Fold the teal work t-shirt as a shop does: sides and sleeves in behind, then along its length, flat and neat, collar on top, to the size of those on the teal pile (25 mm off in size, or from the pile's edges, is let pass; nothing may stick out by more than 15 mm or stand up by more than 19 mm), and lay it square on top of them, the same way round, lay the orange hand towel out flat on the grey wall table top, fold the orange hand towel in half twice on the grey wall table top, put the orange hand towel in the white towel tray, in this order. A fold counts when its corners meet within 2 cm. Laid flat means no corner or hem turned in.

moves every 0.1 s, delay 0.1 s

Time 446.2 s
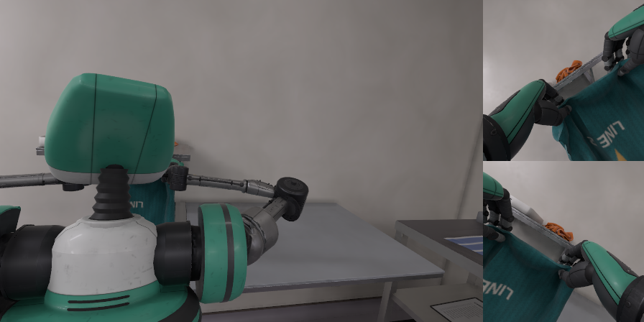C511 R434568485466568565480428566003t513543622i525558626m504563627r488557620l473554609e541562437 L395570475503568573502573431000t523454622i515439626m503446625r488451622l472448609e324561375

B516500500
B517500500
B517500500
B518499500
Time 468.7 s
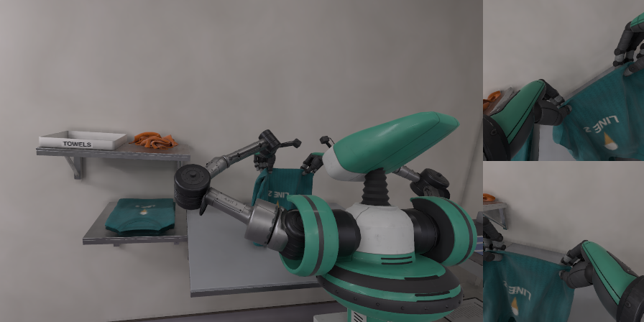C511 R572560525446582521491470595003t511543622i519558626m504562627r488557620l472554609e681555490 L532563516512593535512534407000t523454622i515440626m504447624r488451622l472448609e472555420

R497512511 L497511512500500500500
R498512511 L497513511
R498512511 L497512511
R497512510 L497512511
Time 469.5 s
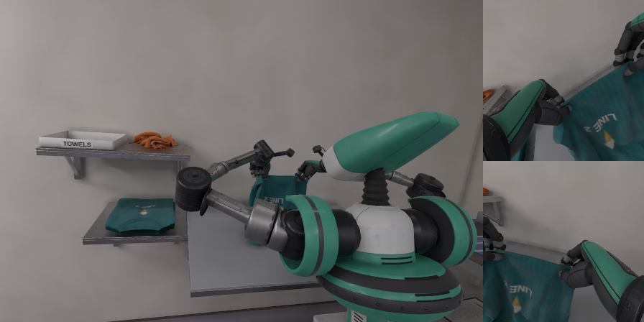C511 R569571535446582520491470595003t511543622i519558626m504562627r488557620l472554609e680561492 L529573526512593535512534407000t523454622i515440626m504447624r488451622l472448609e472558423

R498512510e499502501 L498511511
R498511511 L498512511
R498511511501500499500 L497511510501500500500
R498511510 L497511510
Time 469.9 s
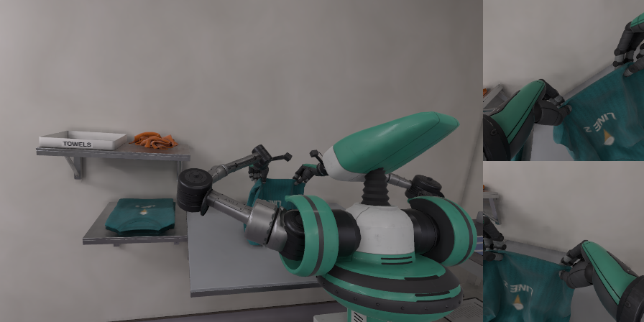C511 R568575539446582521491470595003t511543622i519558626m504562627r488557620l472554609e679562493 L528578530512593535512534407000t523454622i515440626m504447624r488451622l472448609e472559425

R498511510 L497511511
R498511510 L498511511e503500506
R498512511501500500500 L498511511e502499505
R498511511501500499500 L497511511501500500500
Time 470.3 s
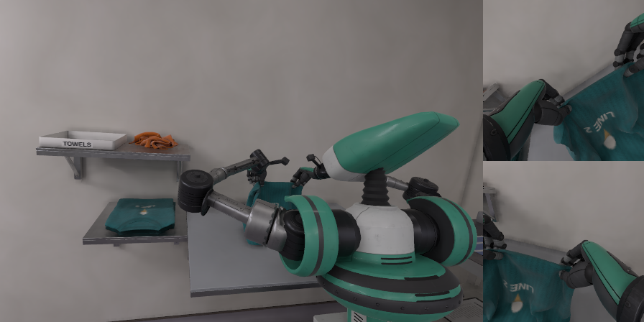C511 R567580544447582521490470595003t511543622i519558626m504562627r488557620l472554609e677564494 L527583535512593536512534407000t523454622i515440626m504447624r488451622l472448609e473560427

R497511511 L497511511
R497511511 L498511510
R498512511501500499500 L498511511
R498511511 L498511511
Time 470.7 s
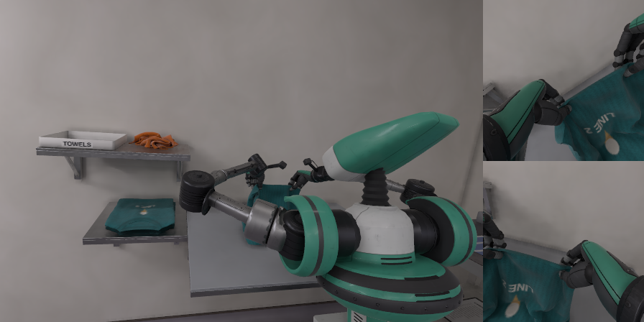C511 R565585548448583522490469595003t511543622i519558626m504562627r488557620l472554609e676567495 L526587539512592536511535407000t523454622i515440626m504447624r488451622l472448609e473561429

R498510511501500499500 L497511511501500500500
R498510511 L497511511
R497510510501500499500 L497511511
R498511511 L498511511
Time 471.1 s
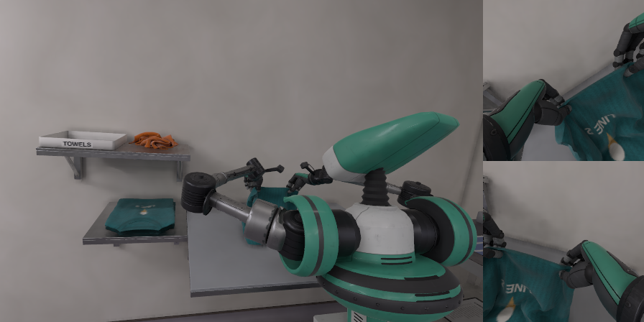C511 R564589553449583522489468594003t511543622i519558626m504562627r488557620l472554609e674569496 L524592544512592537511536407000t523454622i515440626m504447624r488451622l472448609e474563432

R498511511501500499500e495501502 L498510511501499500500
R498511511501500499500 L498511511
R497510510502500499500 L498511511
R498511510501500499500 L497511511501500500500
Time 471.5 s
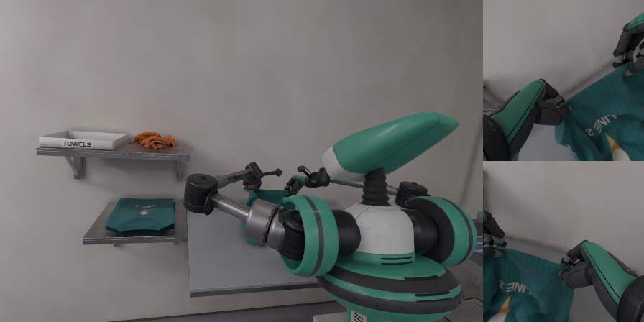C511 R563594558450584524489467594003t511543622i519558626m504562627r488557620l472554609e671570497 L523596549512592538512536408000t523454622i515440626m504447624r488451622l472448609e475564435

R498511511501500499500 L497511511
R498510512501500499500 L498510511
R498510511501500499500 L498510511501500500500
R498510510501500498500 L498510511e504502507
